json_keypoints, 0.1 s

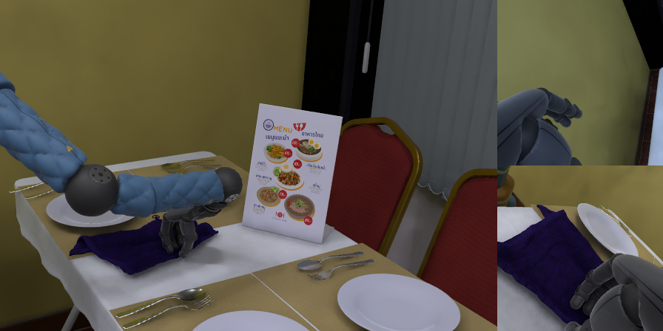R 275 -604 18, 3 5 -100, 47 88 6, 18, tips 18 32 121, 25 64 123, 6 68 123, -14 65 121. L 496 -49 576, 0 0 -100, -100 0 0, 96, tips 17 13 122, 29 -106 123, 6 -107 125, -18 -107 121. Camera -992 -969 712, 92 16 -35, 18 -98 5
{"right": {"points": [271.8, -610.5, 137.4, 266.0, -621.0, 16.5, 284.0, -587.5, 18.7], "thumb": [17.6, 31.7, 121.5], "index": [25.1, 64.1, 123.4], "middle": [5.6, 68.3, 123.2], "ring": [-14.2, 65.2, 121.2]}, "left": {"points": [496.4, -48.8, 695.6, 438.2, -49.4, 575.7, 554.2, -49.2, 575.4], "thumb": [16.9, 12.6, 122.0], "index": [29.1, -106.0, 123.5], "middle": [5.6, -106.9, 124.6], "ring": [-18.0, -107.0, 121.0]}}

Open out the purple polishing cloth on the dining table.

{"right": {"points": [272.1, -610.6, 135.7, 268.4, -617.4, 15.0, 282.4, -591.3, 16.7], "thumb": [17.9, 37.0, 120.1], "index": [24.5, 61.2, 122.7], "middle": [5.6, 66.7, 123.1], "ring": [-14.2, 63.3, 121.2]}, "left": {"points": [496.4, -48.7, 695.6, 438.1, -49.3, 575.7, 554.1, -49.1, 575.4]}}
